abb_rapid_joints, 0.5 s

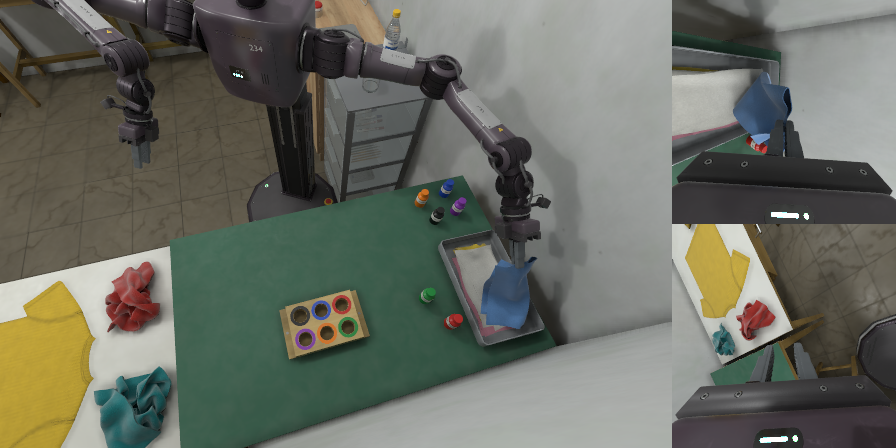R joints 139 60 -131 140 -71 -13 -111, 433 -243 207, 49 -9 -87, -87 -11 -48, 28. L joints 108 98 -110 57 -37 8 -9, 441 842 200, 68 38 -63, 55 30 78, 3. Torso joints 785. Base. Camera 875 442 996, -45 -10 -89, -27 96 3
T_ROB_R: MoveAbsJ [139.2,59.7,-131.4,139.6,-71.3,-13.1,-111.4], vmax, fine, tool0;
T_ROB_R: g_MoveTo 28.4;
T_ROB_L: MoveAbsJ [108.5,98.3,-110.0,57.3,-36.7,8.1,-8.6], vmax, fine, tool0;
T_ROB_L: g_MoveTo 2.5;
Set_torso [785.3];
Set_base [0.0,0.0,0.0];

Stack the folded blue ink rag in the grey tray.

T_ROB_L: MoveAbsJ [108.4,100.2,-108.1,59.7,-38.8,6.1,-9.2], vmax, fine, tool0;
T_ROB_L: g_MoveTo 0.2;
Set_base [-0.1,0.1,0.0];
